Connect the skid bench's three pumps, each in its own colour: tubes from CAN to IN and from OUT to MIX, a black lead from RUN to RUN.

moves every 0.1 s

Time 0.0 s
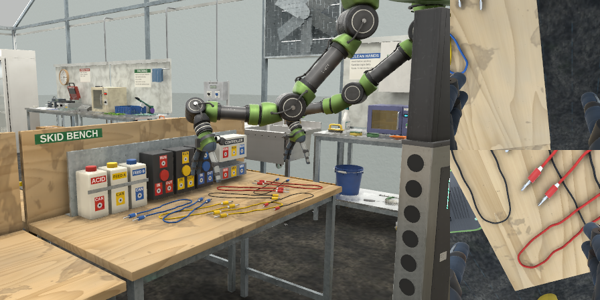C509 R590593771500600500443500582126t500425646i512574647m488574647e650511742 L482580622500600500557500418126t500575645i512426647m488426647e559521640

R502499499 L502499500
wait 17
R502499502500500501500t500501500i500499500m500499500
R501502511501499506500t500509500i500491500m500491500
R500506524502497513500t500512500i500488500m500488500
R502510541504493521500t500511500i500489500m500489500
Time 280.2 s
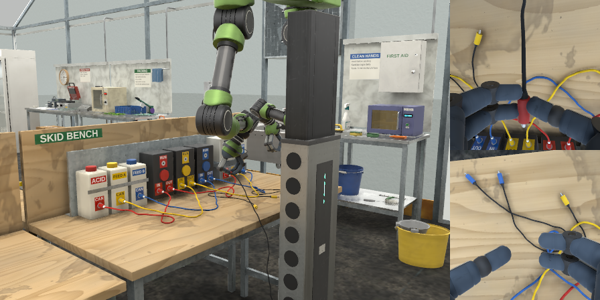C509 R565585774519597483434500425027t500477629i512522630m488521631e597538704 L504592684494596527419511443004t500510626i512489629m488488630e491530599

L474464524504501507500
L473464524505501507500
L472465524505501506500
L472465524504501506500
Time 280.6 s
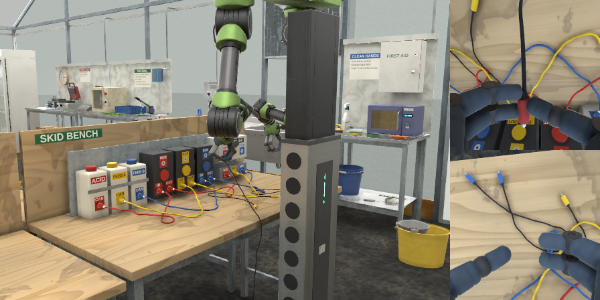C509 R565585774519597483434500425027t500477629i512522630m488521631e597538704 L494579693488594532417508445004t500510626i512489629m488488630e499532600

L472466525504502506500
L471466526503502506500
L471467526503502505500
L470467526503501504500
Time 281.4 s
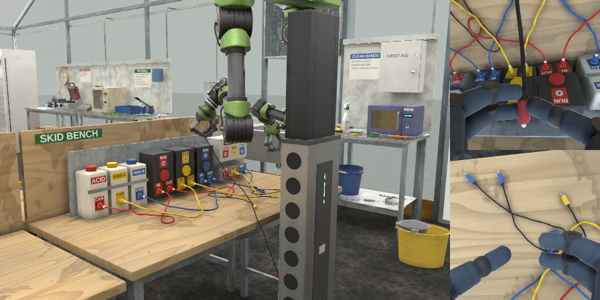C509 R565585774519597483434500425027t500477629i512522630m488521631e597538704 L473556712480590538414503448004t500510626i512489629m488488630e510539621

L469468526502502503500
L469469526502501503500
L469470527502501503500
L469471527502501503500
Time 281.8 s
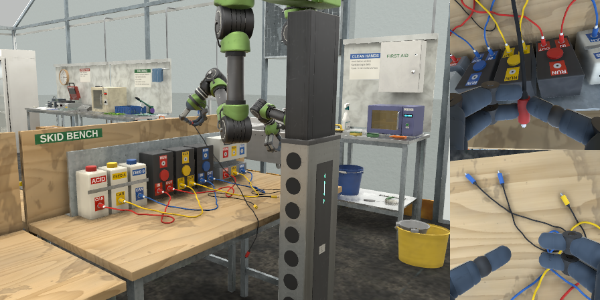C509 R565585774519597483434500425027t500477629i512522630m488521631e597538704 L461545721478589541413501450004t500510626i512489629m488488630e508541637

L469471527502502503500
L468471527503501502500
L468471528503501502500
L467472528
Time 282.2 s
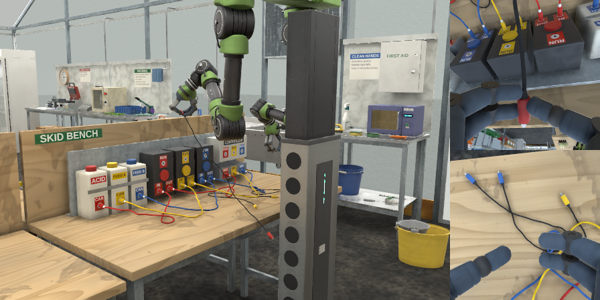C509 R565585774519597483434500425027t500477629i512522630m488521631e597538704 L450535732477587543412501452004t500510626i512489629m488488630e503541653

L468474528
L471476526
L475479522
L481484516
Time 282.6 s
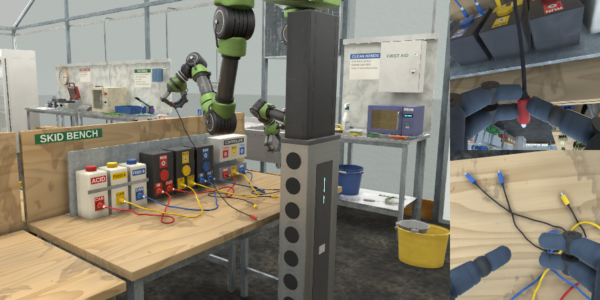C509 R565585774519597483434500425027t500477629i512522630m488521631e597538704 L439526741476587544412500452004t500510626i512489629m488488630e495537668

L486489510
L493493505
hold
hold
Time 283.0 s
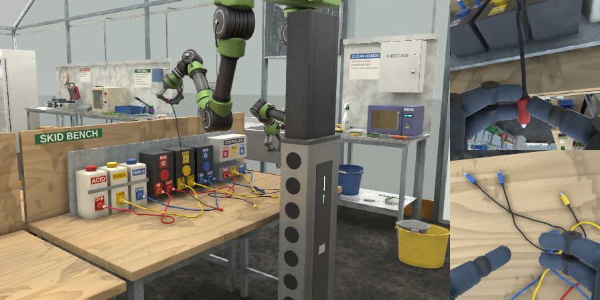C509 R565585774519597483434500425027t500477629i512522630m488521631e597538704 L435523745476586544412500452004t500510626i512489629m488488630e492535673

hold
hold
hold
hold
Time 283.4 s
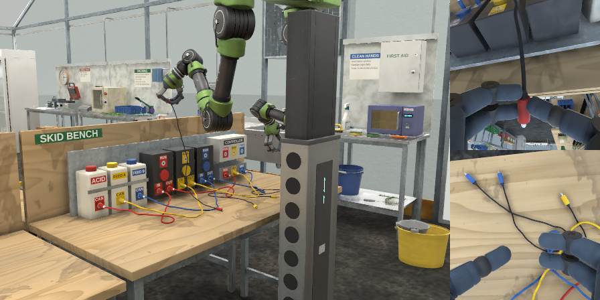C509 R565585774519597483434500425027t500477629i512522630m488521631e597538704 L435523745476586544412500452004t500510626i512489629m488488630e492535673

L501500498
hold
hold
hold
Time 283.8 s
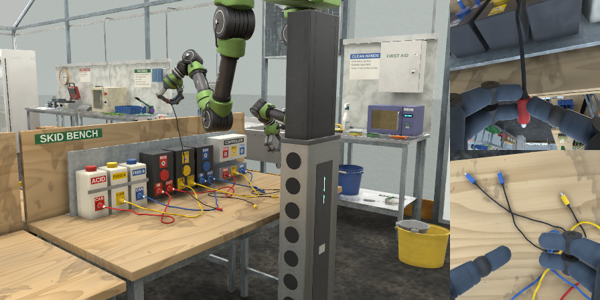C509 R565585774519597483434500425027t500477629i512522630m488521631e597538704 L435524744476586544412500452004t500510626i512489629m488488630e492535672

hold
hold
hold
hold
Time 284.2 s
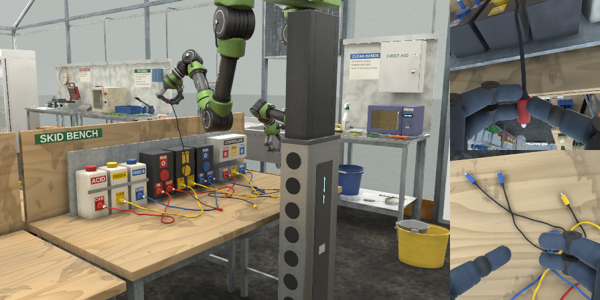C509 R565585774519597483434500425027t500477629i512522630m488521631e597538704 L435524744476586544412500452004t500510626i512489629m488488630e492535672

hold
hold
L504503494
L509508489
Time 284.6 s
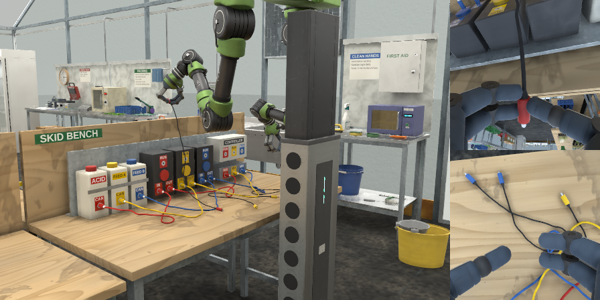C509 R565585774519597483434500425027t500477629i512522630m488521631e597538704 L436524744476586544412500452004t500510626i512489629m488488630e492535672

L516518479499499500500
L522526470498498499500
L526531464497496499500
L528532462495495498500
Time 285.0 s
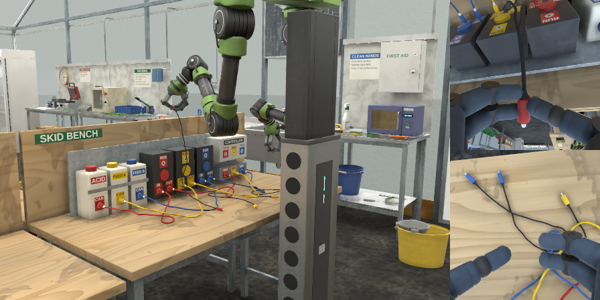C509 R565585774519597483434500425027t500477629i512522630m488521631e597538704 L442532735475587542413500450004t500510626i512489629m488488630e499539661

L528533463494494496500
L527533464493493494500
L524536467491493493500
L520540470489493492500
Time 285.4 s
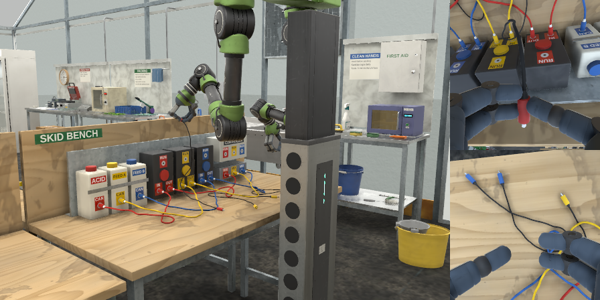C509 R565585774519597483434500425027t500477629i512522630m488521631e597538704 L452544722477592533418500443004t500510626i512489629m488488630e505541648

L513545475489493491500
L506549481489492490500
L499553487489493490500
L495554492490494491500
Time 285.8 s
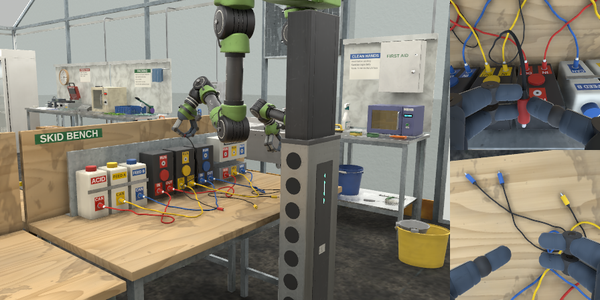C509 R565585774519597483434500425027t500477629i512522630m488521631e597538704 L455562715486597518423501436004t500510626i512489629m488488630e507541643

L492554494491495492500
L491554495492495493500
L487552499493496494500
L483549504494498495500
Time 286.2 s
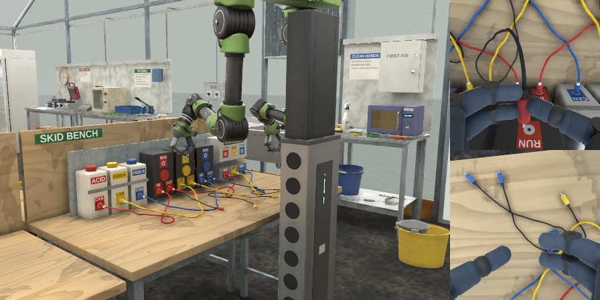C509 R565585774519597483434500425027t500477629i512522630m488521631e597538704 L451581713495600507427501431004t500510626i512489629m488488630e505541645

L478538511496499497500
L476526516496500497500
L478514516496500497500
L483507513496500497500
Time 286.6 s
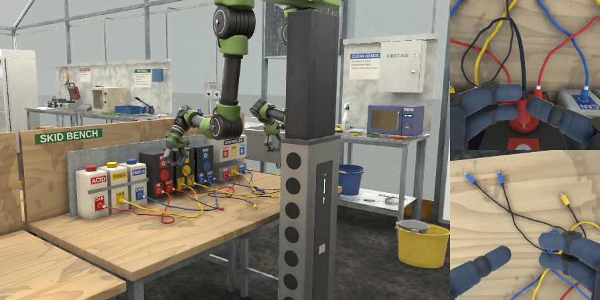C509 R565585774519597483434500425027t500477629i512522630m488521631e597538704 L443593718499600501428500431004t500510626i512489629m488488630e500540655

L491502507
hold
hold
L501499499
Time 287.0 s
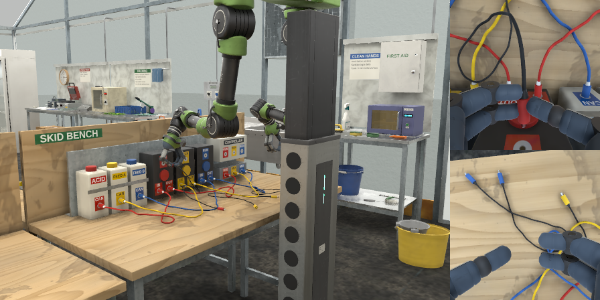C509 R565585774519597483434500425027t500477629i512522630m488521631e597538704 L441593720501600499428500431004t500510626i512489629m488488630e497539658

hold
L499499501
L495499505500501499500
L491498509499501498500
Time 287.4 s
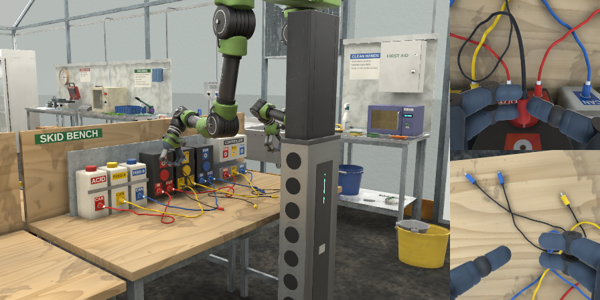C509 R565585774519597483434500425027t500477629i512522630m488521631e597538704 L441593721501600499428500431004t500510626i512489629m488488630e497539659

L488498511
L487498512499500499500
L488498511
L490499508
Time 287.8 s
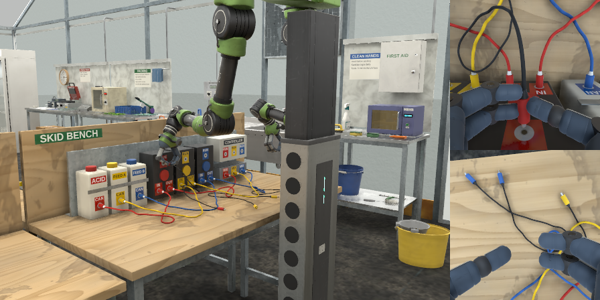C509 R565585774519597483434500425027t500477629i512522630m488521631e597538704 L436593725503600498427500431004t500510626i512489629m488488630e493537665

L494499504
hold
hold
hold
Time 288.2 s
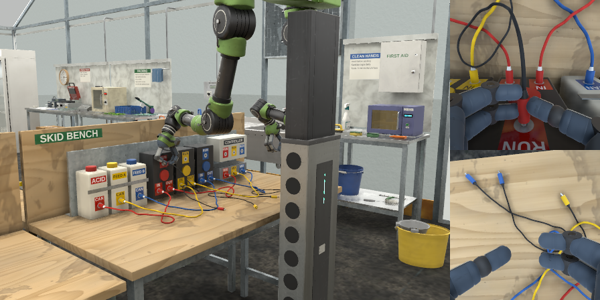C509 R565585774519597483434500425027t500477629i512522630m488521631e597538704 L435593726503600498427500431004t500510626i512489629m488488630e492537666

hold
L496499504
L493499507
L490498509
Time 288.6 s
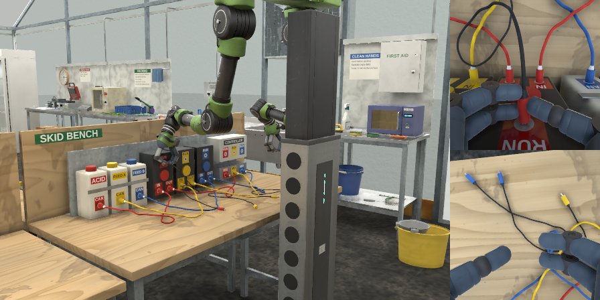C509 R565585774519597483434500425027t500477629i512522630m488521631e597538704 L434593726503600497428500431004t500510626i512489630m488488630e491536667

L489498510
L490499509
L490498509
hold
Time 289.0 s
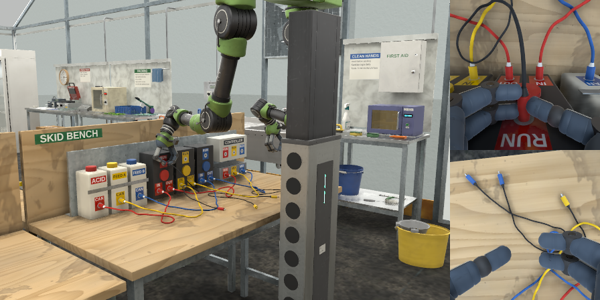C509 R565584774519597483434500425027t500477629i512522630m488521631e597538704 L433593727503600497428500431004t500510626i512489630m488488630e490536669

L491499509
hold
hold
L497499503
L501499499
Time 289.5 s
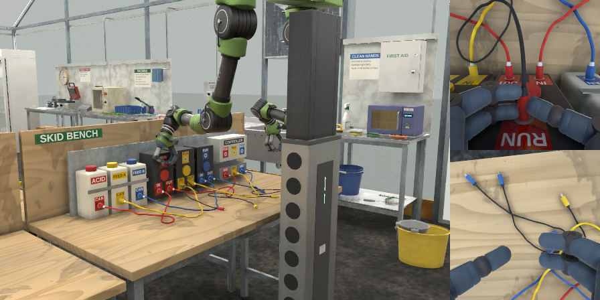C509 R565585774519597483434500425027t500477629i512522630m488521631e597538704 L433593727502600498427500431004t500510626i512489630m488488630e490536669

L502499498
hold
hold
hold
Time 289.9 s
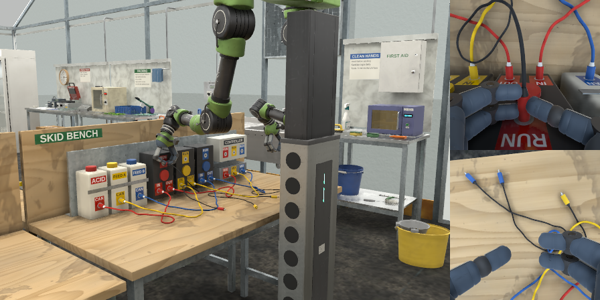C509 R565585774519597483434500425027t500477629i512522630m488521631e597538704 L433593727503600498427500431004t500510626i512489630m488488630e491536667

L501499498
hold
hold
hold
